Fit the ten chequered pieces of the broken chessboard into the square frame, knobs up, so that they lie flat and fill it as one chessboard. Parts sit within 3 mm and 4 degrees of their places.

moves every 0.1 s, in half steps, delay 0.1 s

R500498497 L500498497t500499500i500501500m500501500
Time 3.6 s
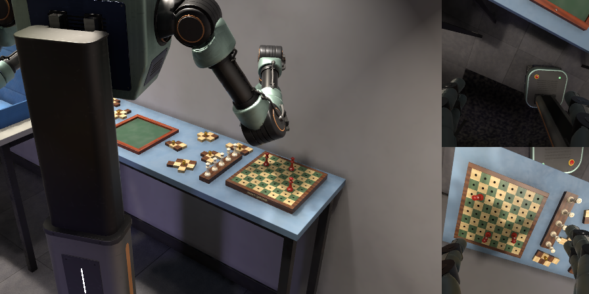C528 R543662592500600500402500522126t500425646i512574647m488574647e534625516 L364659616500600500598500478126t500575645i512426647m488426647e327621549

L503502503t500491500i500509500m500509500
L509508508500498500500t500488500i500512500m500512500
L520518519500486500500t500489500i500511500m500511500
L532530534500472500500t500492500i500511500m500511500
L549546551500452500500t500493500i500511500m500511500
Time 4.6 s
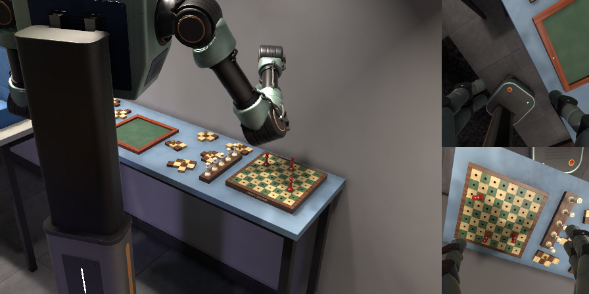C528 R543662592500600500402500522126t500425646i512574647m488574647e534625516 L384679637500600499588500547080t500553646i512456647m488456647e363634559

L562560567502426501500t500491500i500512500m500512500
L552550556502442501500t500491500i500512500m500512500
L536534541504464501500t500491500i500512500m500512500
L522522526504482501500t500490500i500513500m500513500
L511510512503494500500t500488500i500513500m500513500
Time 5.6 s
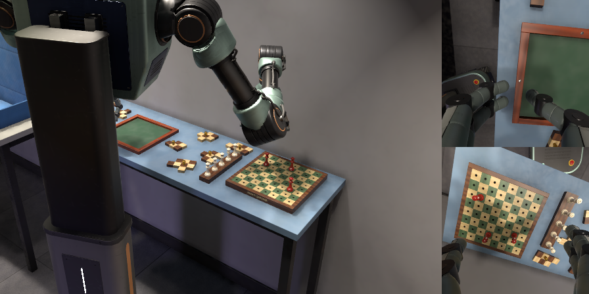C528 R543662592500600500402500522126t500425646i512574647m488574647e534625516 L399693653500600500554500584020t500521645i512484646m488484646e382628575

Lt500498500i500501500m500501500
L497498497t500491497i500504498m500504498
Lt500501502i500495502m500495502
L497498497
hold
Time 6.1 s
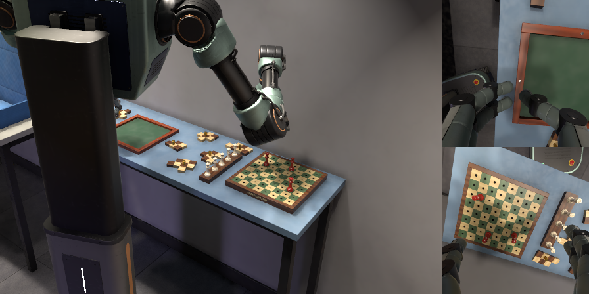C528 R543662592500600500402500522126t500425646i512574647m488574647e534625516 L399693653500600500554500584010t500515644i512488646m488488646e382628575

hold
Li500499500m500499500 B500500499
B501499493
B503498482
B505496469
B507495457
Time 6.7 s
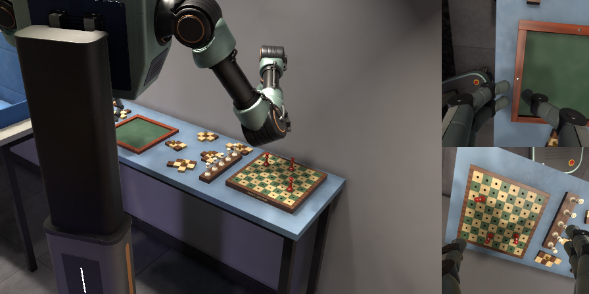C528 R545662590500600500403500524126t500425646i512574647m488574647e535625514 L402693654500600500555500583015t500517645i512485647m488485647e384628576

B509493446
B511492438
B512491429
B512491425
B513490420
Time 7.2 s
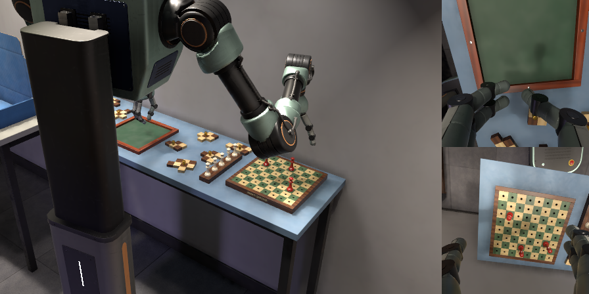C528 R564662570500600500410500543126t500425646i512574647m488574647e539625497 L436693660500600500571500571015t500517645i512485647m488485647e403628587

B514489417
B513489417
B512490423
B512491427
B512492432
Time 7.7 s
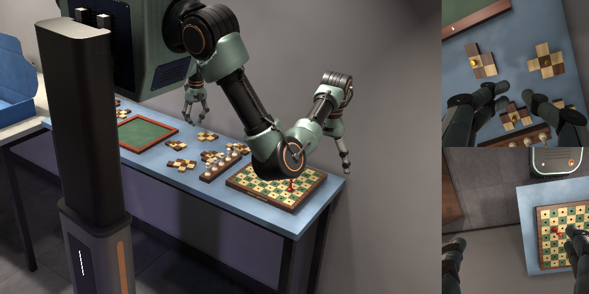C528 R584663534500600500425500566126t500425646i512574647m488574647e538625471 L486693656500600500588500548015t500517645i512485647m488485647e433628596

L494498501 B510493440
B508494451
B506495462
B504497475
B502498487
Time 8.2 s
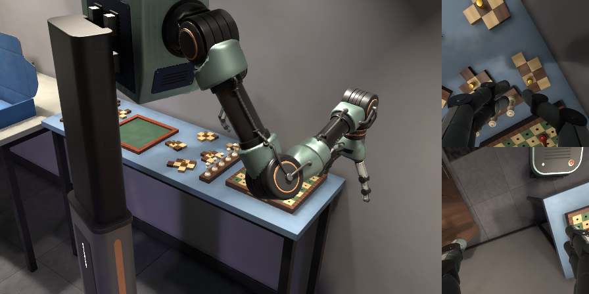C528 R591663506500600500440500580126t500425646i512574647m488574647e534625454 L520693646500600500596500529015t500517645i512485647m488485647e456628597

hold
hold
hold
hold
hold
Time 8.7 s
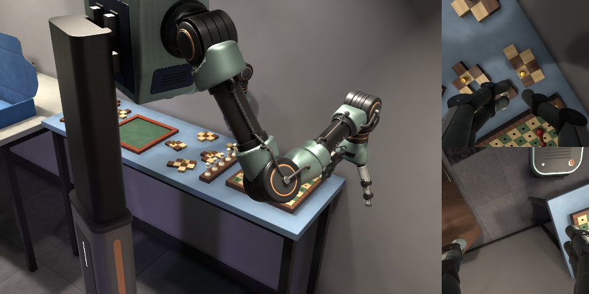C528 R591662502500600500442500581126t500425646i512574647m488574647e533625452 L523693644500600500596500527015t500517645i512485647m488485647e458628597

hold
hold
hold
L503496503
L509496508
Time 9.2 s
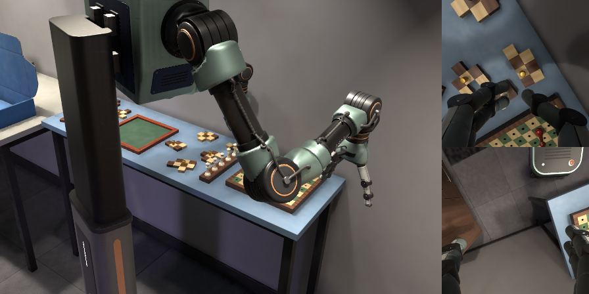C528 R591662503500600500442500581126t500425646i512574647m488574647e533625452 L523693644500600500596500527015t500517645i512485647m488485647e458628597

L518512512
L520534514
L514550509
L503554503
L498544499
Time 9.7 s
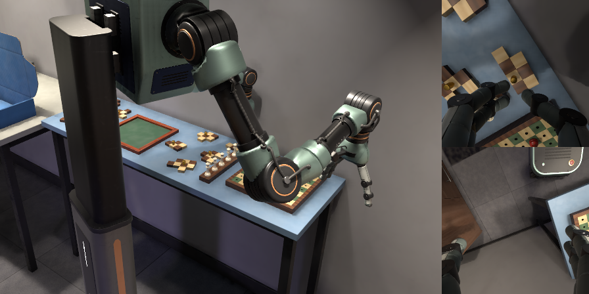C528 R591662503500600500442500581126t500425646i512574647m488574647e533625452 L527700647500600500596500527015t500517645i512485647m488485647e464624600

L496528499
L497510500
hold
L498498499
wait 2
L499504502
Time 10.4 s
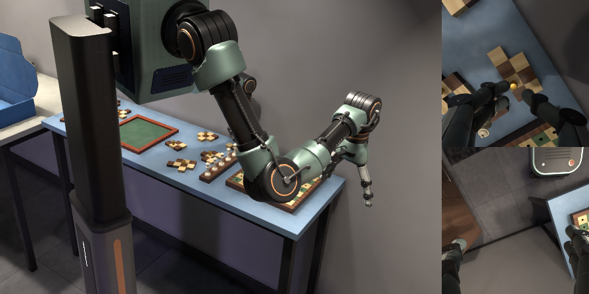C528 R591662502500600500442500581126t500425646i512574647m488574647e533625452 L527706646500600500596500527015t500517645i512485647m488485647e466623601

L499512502
L497522500
L497532500
L497528500
L497518500
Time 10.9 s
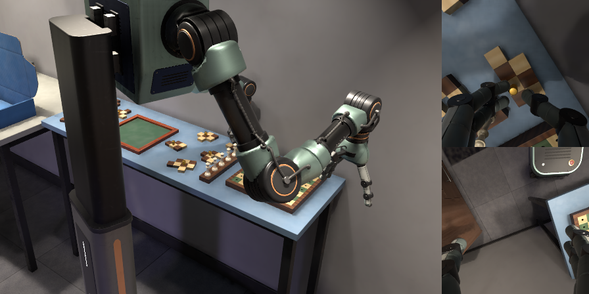C528 R591662503500600500442500581126t500425646i512574647m488574647e533625452 L527711647500600500596500527015t500517645i512485647m488485647e468621603

hold
hold
hold
Lt500496500i500505500m500505500
L498498499t500495500
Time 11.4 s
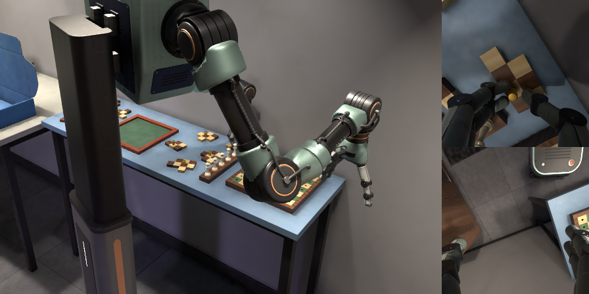C528 R591662503500600500442500581126t500425646i512574647m488574647e533625452 L527713647500600500596500527015t500517645i512485647m488485647e469619604

Lt500495500i500506500m500506500
Lt500495500i500506500m500506500
Lt500495500i500506500m500506500
Lt500499499i500502499m500502499
Lt500497498i500503498m500503498
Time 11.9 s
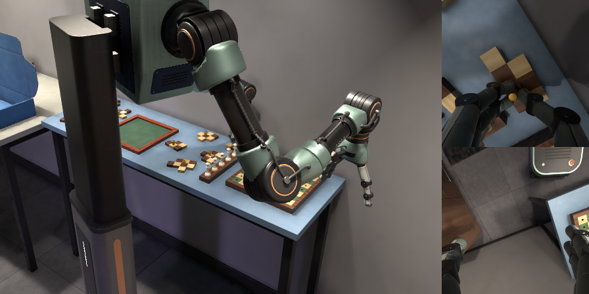C528 R591662503500600500442500581126t500425646i512574647m488574647e533625452 L527713647500600500596500527002t500511646i512492648m488491648e470619604

hold
L497496500t500495499i500504499m500504499
L497488500i500503499
L497476500
L497460500
L497446500
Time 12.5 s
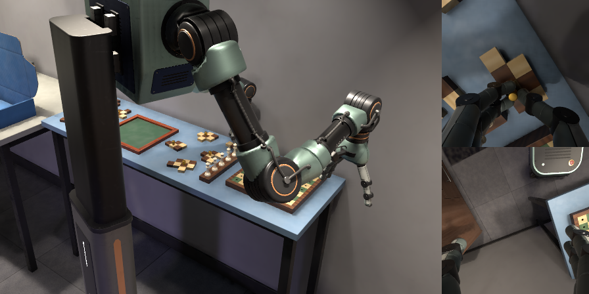C528 R591662503500600500442500581126t500425646i512574647m488574647e533625452 L527711647500600500596500527002t500510646i512492647m488492647e468620603

L497452497
L497466497
L497482497
hold
L497498500
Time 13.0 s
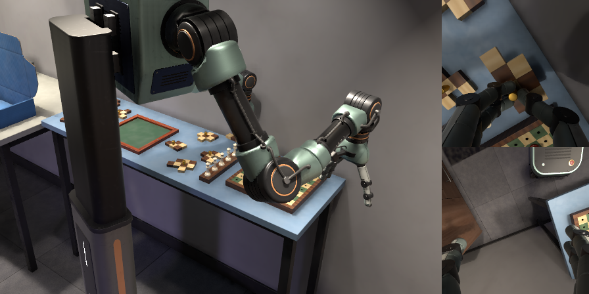C528 R591662502500600500442500581126t500425646i512574647m488574647e533625452 L527702647500600500596500527002t500510646i512492647m488492647e464624601

hold
L497496500
L497488500
L497476497500502500500
L495454493500512500500
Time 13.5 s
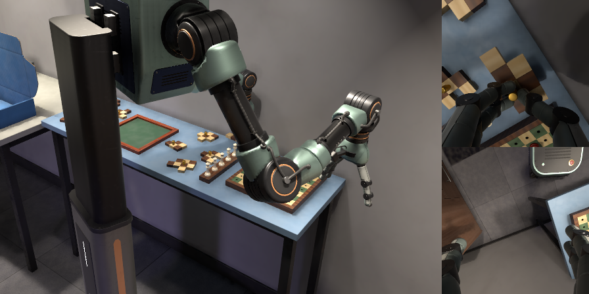C528 R591662503500600500442500581126t500425646i512574647m488574647e533625452 L527701647500600500596500527002t500510646i512492647m488492647e464624601

L489440485500526500500
L477440468500552500500
L464454447500576500500
L457472436500590500500
L457490433500592500500
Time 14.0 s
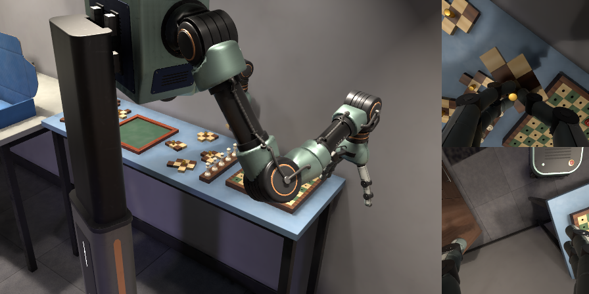C528 R591662503500600500442500581126t500425646i512574647m488574647e533625452 L522688639501600501599499485002t500510646i512492647m488492647e458629594

L457504436499592502500
L459514437499592502500
L467526455500594500500
L479530475500594500500
L476502501500594500500
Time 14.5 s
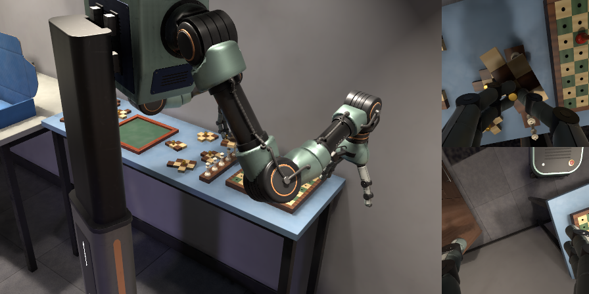C528 R591662502500600500442500581126t500425646i512574647m488574647e533625452 L513692624501600500556500417002t500510646i512492647m488492647e447635579

L468470520498594499500
L454466537498592499500
L443484547500592500500
L435498550500594500500
L435502550500596500500
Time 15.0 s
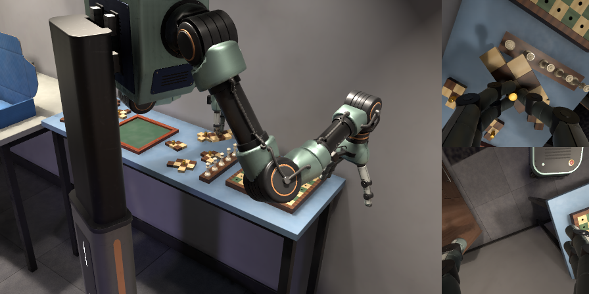C528 R591662503500600500442500581126t500425646i512574647m488574647e533625452 L503688632501600500476500403002t500510646i512492647m488492647e439636584

L438504550500592500500
L439506548499592502500
L439508548499592502500
L438510550498594499500
L438510550498594499500
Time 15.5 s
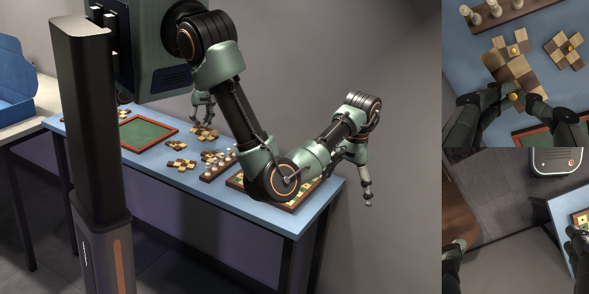C528 R591662503500600500442500581126t500425646i512574647m488574647e533625452 L487690644499600499412499452002t500510646i512492647m488492647e424634598

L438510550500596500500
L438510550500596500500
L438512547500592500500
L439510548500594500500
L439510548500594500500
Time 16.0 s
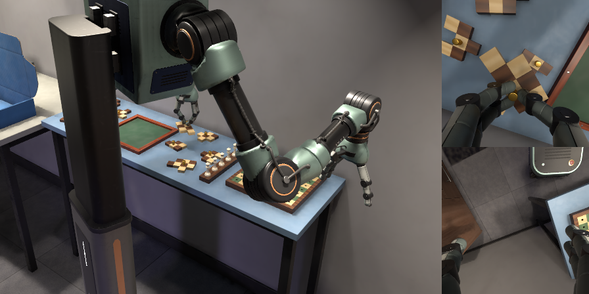C528 R591662503500600500442500581126t500425646i512574647m488574647e533625452 L471693657499600499406499533002t500510646i512492647m488492647e411627608

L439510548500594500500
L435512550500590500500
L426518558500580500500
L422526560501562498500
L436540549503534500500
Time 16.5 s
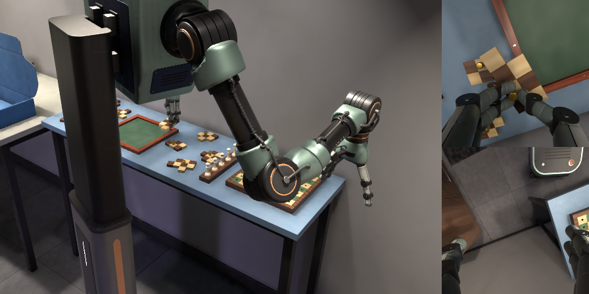C528 R591662503500600500442500581126t500425646i512574647m488574647e533625452 L454697671498600499455499589002t500510646i512492647m488492647e401620616

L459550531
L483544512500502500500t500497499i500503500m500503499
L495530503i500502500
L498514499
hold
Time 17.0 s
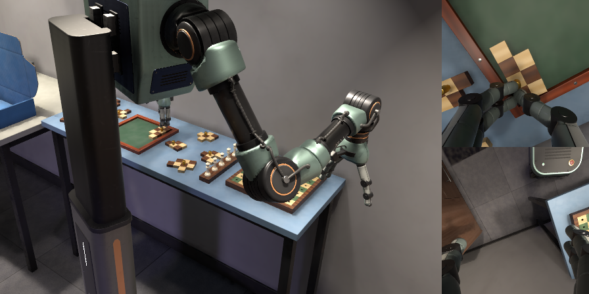C528 R591662503500600500442500581126t500425646i512574647m488574647e533625452 L447708677498600500464500593000t500507645i512495646m488495646e403619618

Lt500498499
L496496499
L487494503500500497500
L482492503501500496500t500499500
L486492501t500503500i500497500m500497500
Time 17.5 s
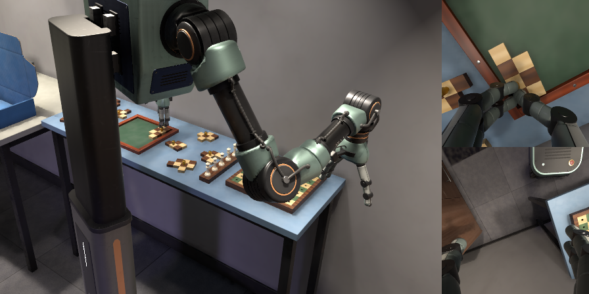C528 R591662503500600500442500581126t500425646i512574647m488574647e533625452 L445707678499600500464500593000t500506644i512495646m488495646e403619618

Lt500508501i500492501m500492501
Lt500510501i500490501m500490501
Li500492500
Li500495500m500495500
hold
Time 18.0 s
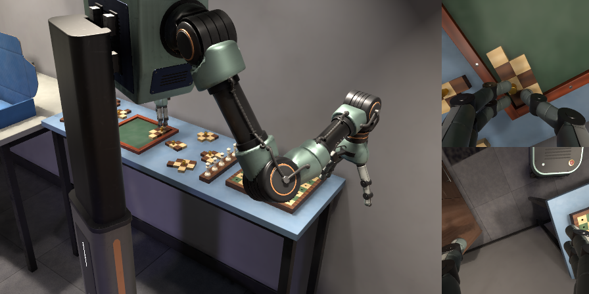C528 R591662503500600500442500581126t500425646i512574647m488574647e533625452 L444707678500600500464500593013t500516646i512486647m488486647e400618618

hold
L498502499
L500510497
L500518497
L500520497
L498518499
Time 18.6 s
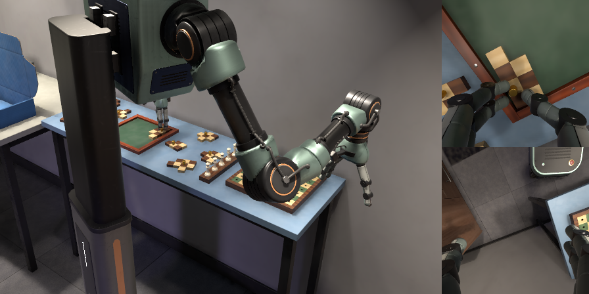C528 R591662503500600500442500581126t500425646i512574647m488574647e533625452 L444709678500600500464500593015t500517646i512485647m488484647e402619618

L498510499
L498502499
hold
Lt500494500i500505500m500505500
hold
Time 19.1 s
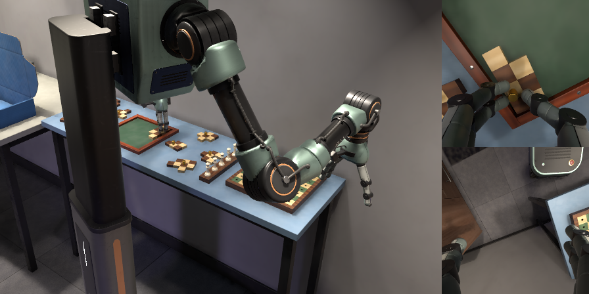C528 R591662503500600500442500581126t500425646i512574647m488574647e533625452 L444712678500600500464500593015t500516646i512485647m488484647e404620617

Lt500494500i500505500m500505500
Lt500494500i500506500m500506500
Lt500494500i500505500m500506500
Lt500498499i500501499m500502499
Lt500496497i500502498m500503498
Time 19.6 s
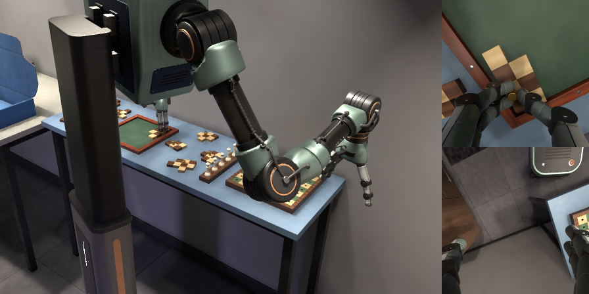C528 R591662503500600500442500581126t500425646i512574647m488574647e533625452 L444712678500600500464500593002t500510647i512491647m488490648e404620617

hold
hold
L498492499t500497499
L500486500500498500500
L504478498500494500500
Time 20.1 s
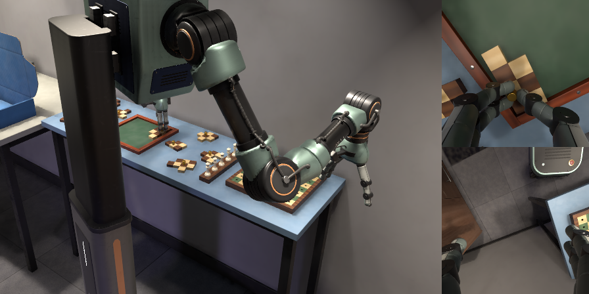C528 R591662503500600500442500581126t500425646i512574647m488574647e533625452 L444711678500600500464500593002t500510645i512491646m488490647e403620617

L507476495500490500500
L509482495500490500500
L508492496500492500500
hold
L501498498500498500500
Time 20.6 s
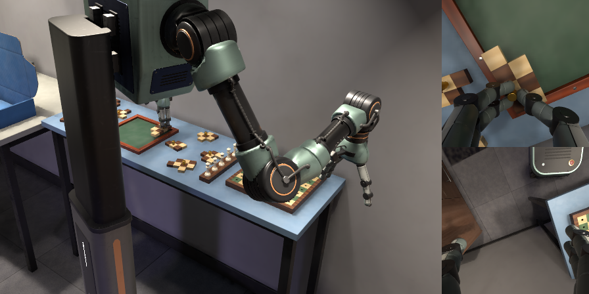C528 R591662503500600500442500581126t500425646i512574647m488574647e533625452 L446708677500600500457500590002t500510646i512491646m488490647e402619618

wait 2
L500498497
hold
L501498496
L501498496
hold
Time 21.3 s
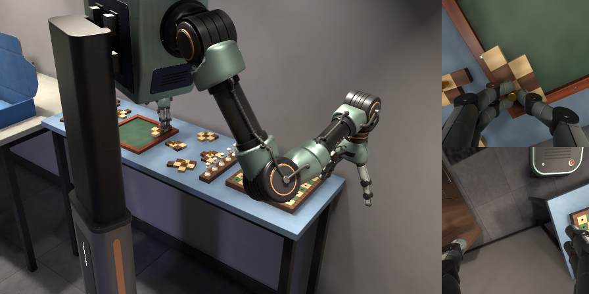C528 R591662503500600500442500581126t500425646i512574647m488574647e533625452 L447708677500600500457500590002t500510646i512491646m488490647e402619618

hold
hold
L497498500
L496500502500502503500
L497500503
L500502500
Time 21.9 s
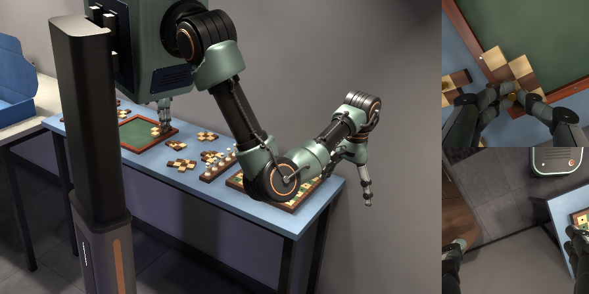C528 R591662503500600500442500581126t500425646i512574647m488574647e533625452 L446708677499600500457499590002t500510646i512491646m488490647e403619618

hold
L497502497
L497502500
L498504499
L498504499
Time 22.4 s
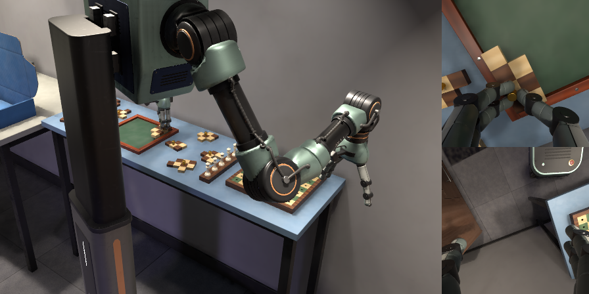C528 R591662503500600500442500581126t500425646i512574647m488574647e533625452 L446709677499600500457499590002t500510646i512491646m488490647e404620618

L500506497
L501508498
L504508498
L504506498
hold
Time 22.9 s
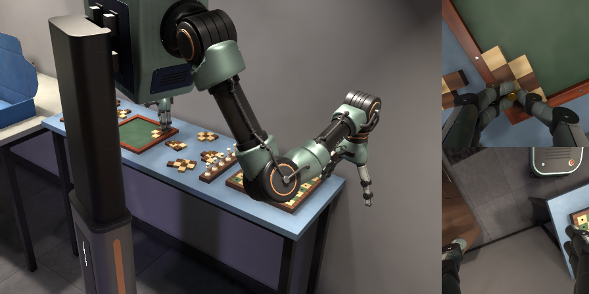C528 R591662503500600500442500581126t500425646i512574647m488574647e533625452 L447712677499600500457499590002t500510646i512491646m488490647e406621617

hold
Li500501500m500502499
Lt500499500m500501500
Lt500501500i500499500m500499500
Lt500502500i500498500m500498500
Lt500503500i500496500m500497500
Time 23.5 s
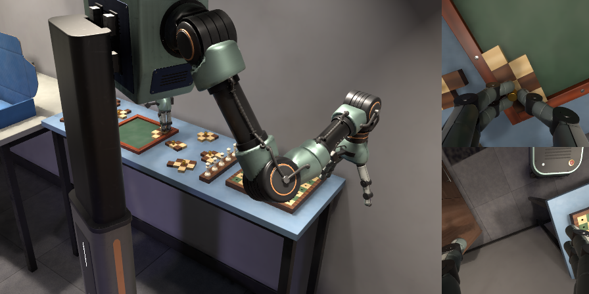C528 R591662503500600500442500581126t500425646i512574647m488574647e533625452 L447712677499600500457499590004t500511646i512491646m488490647e406621617

Lt500504500i500495500m500496500
Lt500505500i500495500m500496500
Li500497500
hold
hold
hold
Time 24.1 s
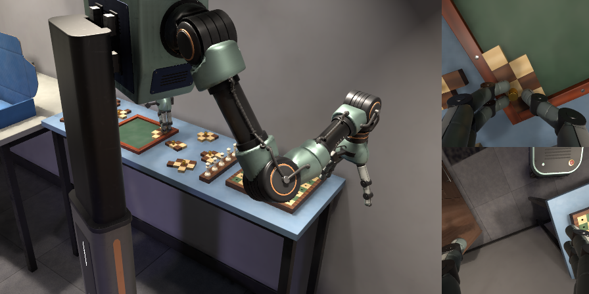C528 R591662503500600500442500581126t500425646i512574647m488574647e533625452 L447712677499600500457499590015t500517646i512485646m488485647e407621617

L498488499
L500476497
L503456490
L509438476
L520444441500496500500
L536464403498492499500
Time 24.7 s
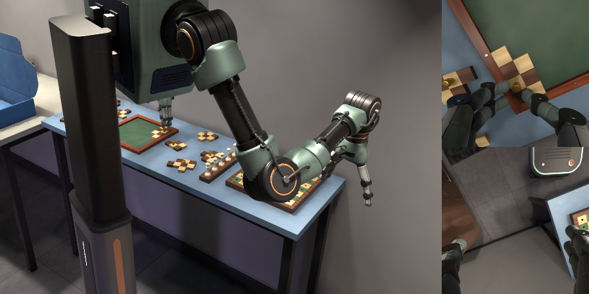C528 R591662503500600500442500581126t500425646i512574647m488574647e533625452 L448704675498600501457499590016t500517646i512485646m488484647e401618618

L546482375498490499500
L550490367498490499500
L550498367498490499500
L550500370498490499500
L549500372498490499500
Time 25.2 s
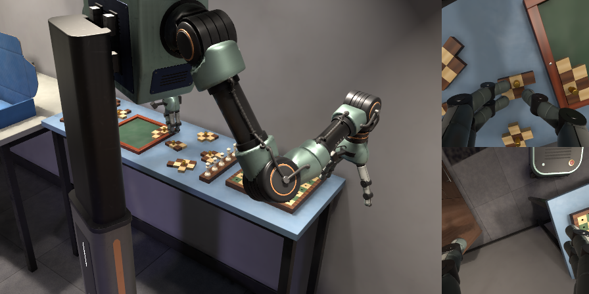C528 R591662503500600500442500581126t500425646i512574647m488574647e533625452 L460699646499600500450499587016t500517646i512485646m488484647e395624603

L549502375498490499500
L542512392500492500500
L533524413500494500500
L520530444
L509528474
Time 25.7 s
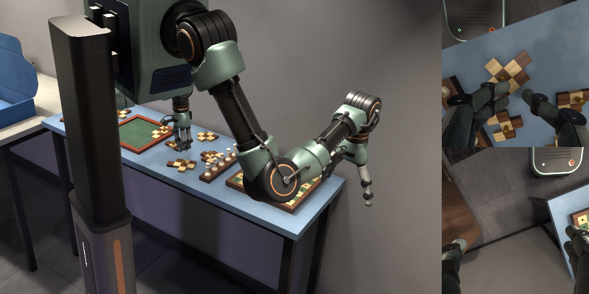C528 R591662502500600500442500581126t500425646i512574647m488574647e533625452 L471701617500600500444500583016t500517646i512485646m488484647e405634574

L501520493
hold
hold
hold
hold
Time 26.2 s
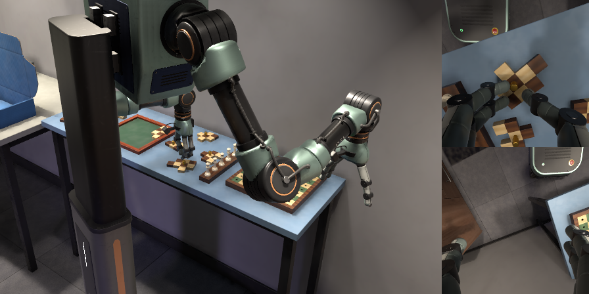C528 R591662503500600500442500581126t500425646i512574647m488574647e533625452 L473706614500600500444500583016t500517646i512485646m488484647e408635570

hold
L496498502
L496498505
hold
hold
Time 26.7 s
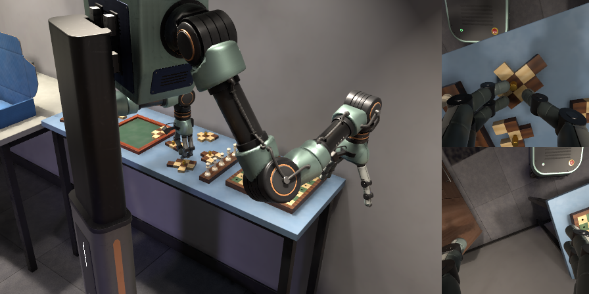C528 R591662502500600500442500581126t500425646i512574647m488574647e533625452 L472706614500600500444500583016t500517646i512485646m488484647e408635570

L498500499
hold
L498502499
L498506499
L498516499
L500528500501500498500
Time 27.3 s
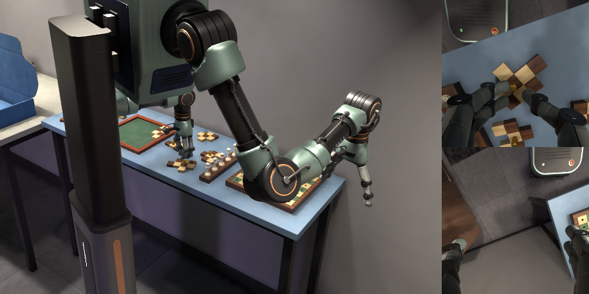C528 R591662502500600500442500581126t500425646i512574647m488574647e533625452 L472707614500600500444500583016t500517646i512485646m488484647e408635570

L500534500
L500526500
L498516499
hold
hold
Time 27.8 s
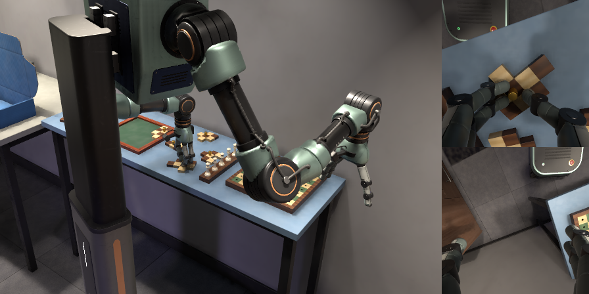C528 R591662503500600500442500581126t500425646i512574647m488574647e533625452 L473713614500600500444500583016t500517646i512485646m488484647e409635570

Lt500496499i500502500m500503499
Lt500494499i500504500m500506499
Lt500494500m500505500
Lt500495500i500504500m500504500
Lt500495500i500505500m500504500
Lt500500499m500502500
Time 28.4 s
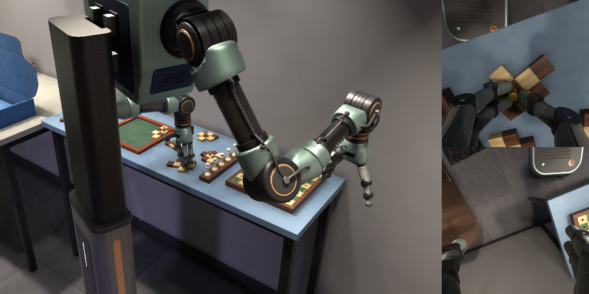C528 R591662503500600500442500581126t500425646i512574647m488574647e533625452 L473713614500600500444500583005t500511646i512488646m488489647e409635570

Lt500498499i500500499
Lt500496498i500501499m500502499
hold
L497492500
L497480500i500502499
L498464499
